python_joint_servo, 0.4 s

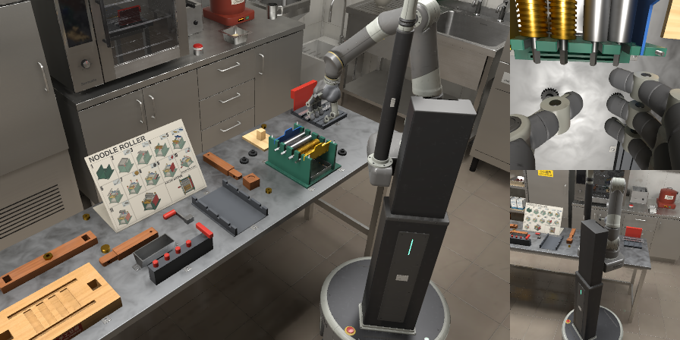R joints -56 9 -1 126 -11 42 -8, 317 371 1052, 9 13 -99, 60 78 15, 25, tips 0 -25 175, 30 23 178, 0 23 178, -30 23 178. Torso joints 815. Base. Camera -1558 430 2115, 80 10 -59, 13 -99 1
arm.servo_j([-0.978, 0.166, -0.014, 2.192, -0.186, 0.730, -0.140])
arm.gripper.move(0.025)
arm.move_thumb(0.000, -0.025, 0.175)
arm.move_index(0.030, 0.023, 0.178)
arm.move_middle(0.000, 0.023, 0.178)
arm.move_ring(-0.030, 0.023, 0.178)
torso.move(0.815)
base.move(0.000, 0.000, 0.000)

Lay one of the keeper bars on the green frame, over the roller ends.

arm.servo_j([-0.852, 0.331, -0.057, 2.030, -0.135, 0.744, -0.346])
arm.move_ring(-0.030, 0.023, 0.177)
